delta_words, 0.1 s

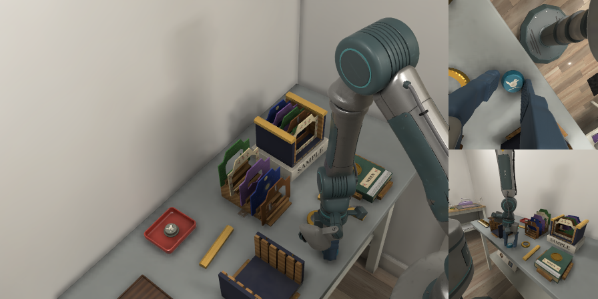R 186 1141 712, -1 99 -15, -8 -15 -99, 44. Base. Camera 1159, -5 72 69, 100 8 0

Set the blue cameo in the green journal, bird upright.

R away 2 tipaway 0 close 16 B500500500
